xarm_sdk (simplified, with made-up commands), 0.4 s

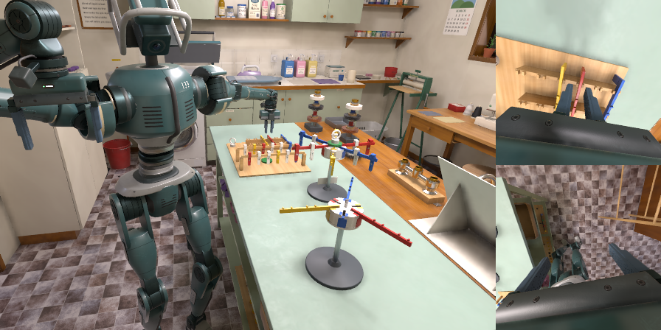R 329 -343 1292, 0 0 -100, -35 -94 0, 110. L -155 764 932, 0 -1 -100, 51 86 0, 22. Base. Camera 974 -457 1511, -66 62 -44, 68 74 3
right.set_servo_cartesian([329.0, -342.9, 1291.6, 179.9, 0.2, -20.5])
right.set_gripper_position(850)
left.set_servo_cartesian([-155.5, 764.4, 932.0, -179.8, 0.4, 149.5])
left.set_gripper_position(169)
base.move(0.0, 0.0, 0.0)

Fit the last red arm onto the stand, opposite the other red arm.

right.set_servo_cartesian([330.8, -344.3, 1290.5, 180.0, 0.4, -20.5])
left.set_servo_cartesian([-153.9, 763.7, 933.3, -179.8, 0.3, 149.5])
base.move(-15.5, 8.3, 0.1)
